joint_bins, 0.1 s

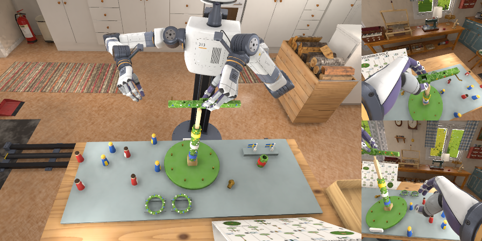R joints 41 80 -27 121 81 -39 48, 540 -266 314, 29 60 -74, 94 -3 35, 36, tips 15 21 125, 23 72 126, 6 73 126, -10 40 66, -21 39 60. L joints 88 18 -47 86 53 -91 78, 651 16 430, 14 -55 -82, -97 -24 -1, 23, tips 15 -27 125, 24 -65 126, 6 -65 125, -10 -43 56, -22 -42 51. Torso joints 686. Base. Camera 1194 5 891, -68 -9 -72, -18 98 4

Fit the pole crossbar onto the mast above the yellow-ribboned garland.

128 128 128 128 128 128 128 96 128 128 128 128 128 128 128 128 128 128 128 128 128 128 128 127 128 127 130 127 128 130 23 128 128 128 128 128 128 128 128 128 128 128 128 128 128 128 128 128 128 128
